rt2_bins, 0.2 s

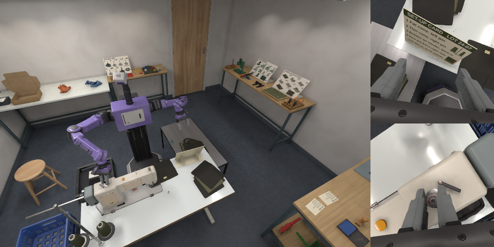R 646 -307 284, 39 -15 -91, -35 -94 0, 19. L 407 402 373, 41 11 -91, 26 -96 0, 80. Base. Camera 1410 -25 1359, -69 30 -66, 39 92 1

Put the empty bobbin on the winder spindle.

0 128 127 126 128 128 128 255 128 128 128 128 128 128 38 128 128 128
